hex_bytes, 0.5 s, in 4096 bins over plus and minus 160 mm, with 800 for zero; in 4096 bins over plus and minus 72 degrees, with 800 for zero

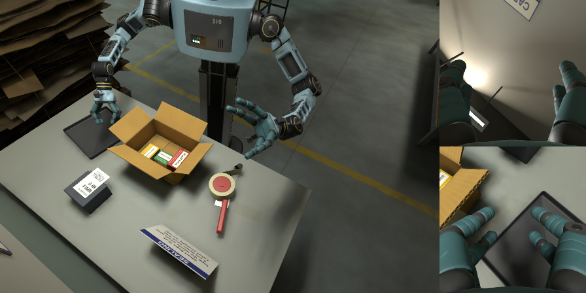R -471 778 730, 3 74 -67, -100 -1 -5, 44, tips 19 -30 131, 19 30 131, -19 30 131, -19 -30 131. L 79 428 390, -72 -50 -48, 35 34 -87, 112, tips 19 66 131, 19 -66 131, -19 -66 131, -19 66 131. Base. Camera 914, 3 79 61, 100 -4 0

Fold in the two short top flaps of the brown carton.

7DC7E683480080080099E800800800800800800800800800800800800AD388E78D7308322E8000800800800800800800800800800800800800800800800
